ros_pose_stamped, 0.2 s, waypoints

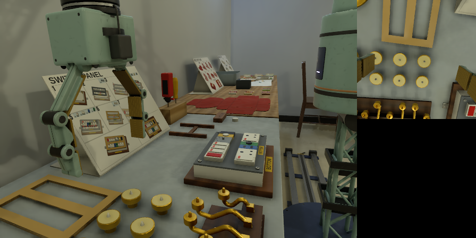R 570 752 132, 0 0 -100, -5 -100 0, 168. Base. Camera 286 1086 304, 38 -89 -26, -92 -38 -5
pose: {position: {x: 0.5700, y: 0.7523, z: 0.1321}, orientation: {x: 1.000, y: -0.026, z: 0.000, w: 0.002}}
gripper: {position: 0.1679}
base: {forward: 0.0000, left: 0.0000, turn_left: 0.000}

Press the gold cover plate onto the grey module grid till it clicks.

pose: {position: {x: 0.5698, y: 0.7520, z: 0.1330}, orientation: {x: 1.000, y: -0.023, z: 0.000, w: -0.001}}
base: {forward: -0.0012, left: 0.0085, turn_left: 0.000}
